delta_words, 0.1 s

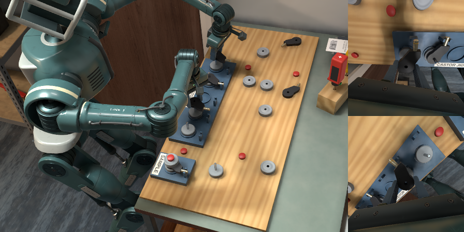R -89 1283 1171, 0 100 0, -83 0 -55, 40. L 4 1281 1410, -18 98 12, -55 0 -83, 40. Base. Camera 1390, -9 75 65, 99 12 0

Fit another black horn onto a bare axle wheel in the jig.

R left 2 down 6 away 2 tipaway 0 close 39 L left 2 down 6 away 2 tipaway 0 close 10 B500500500
